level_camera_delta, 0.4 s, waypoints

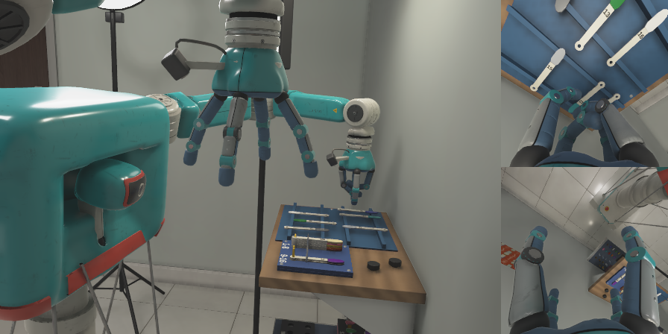R 1 98 484, 0 100 0, 29 0 96, 126, tips 0 -73 123, 72 0 123, 0 72 123, -72 0 123. L 268 293 1028, 0 100 0, -98 0 20, 0, tips 0 -12 106, 15 0 123, 0 16 78, -15 0 123. Base. Camera 355, 1 21 98, 100 -3 0

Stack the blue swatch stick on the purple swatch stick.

R500500500 L527514556500501499500t500497498i500500500m500502501r499500500 B500500500
